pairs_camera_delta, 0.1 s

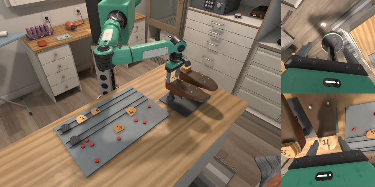R 187 -92 1073, -1 75 66, -72 45 -53, 69. L 233 -698 1457, 0 76 66, -12 65 -75, 110. Base. Camera 797, 0 -76 -65

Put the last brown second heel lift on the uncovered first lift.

R: position x=+0 y=-4 z=-3 | L: position x=+0 y=+0 z=+0 | base forward=+0 left=+0 turn_left=+0.0
